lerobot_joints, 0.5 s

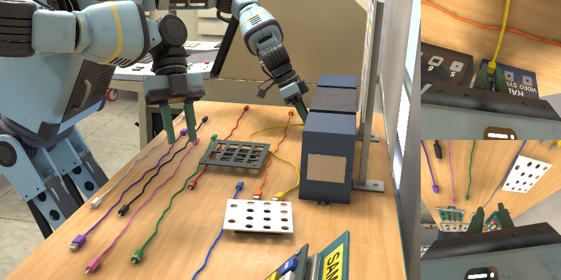R joints 128 72 -109 128 -119 93 -69, 447 -415 178, 29 -41 -86, 82 57 0, 32. L joints 119 31 -125 88 -118 41 -103, 642 196 45, 50 -7 -86, 1 100 -8, 15. Torso joints 424. Base. Camera 756 -1400 528, -23 92 -33, 97 25 0
{"right_j1.pos": 128.1, "right_j2.pos": 72.3, "right_j3.pos": -109.0, "right_j4.pos": 127.5, "right_j5.pos": -119.0, "right_j6.pos": 93.2, "right_j7.pos": -69.2, "right_grip.pos": 29, "left_j1.pos": 119.4, "left_j2.pos": 31.2, "left_j3.pos": -124.7, "left_j4.pos": 87.6, "left_j5.pos": -117.8, "left_j6.pos": 40.7, "left_j7.pos": -103.1, "left_grip.pos": 14, "t1.pos": 424.1, "forward.pos": 0.0, "left.pos": 0.0, "turn_left.pos": 0.0}

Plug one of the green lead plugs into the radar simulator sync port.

{"right_j1.pos": 128.1, "right_j2.pos": 72.3, "right_j3.pos": -109.0, "right_j4.pos": 127.6, "right_j5.pos": -119.0, "right_j6.pos": 93.2, "right_j7.pos": -69.2, "right_grip.pos": 29, "left_j1.pos": 119.8, "left_j2.pos": 31.7, "left_j3.pos": -124.7, "left_j4.pos": 88.6, "left_j5.pos": -117.9, "left_j6.pos": 40.8, "left_j7.pos": -103.2, "left_grip.pos": 24, "t1.pos": 424.1, "forward.pos": -0.4, "left.pos": 0.0, "turn_left.pos": 0.0}
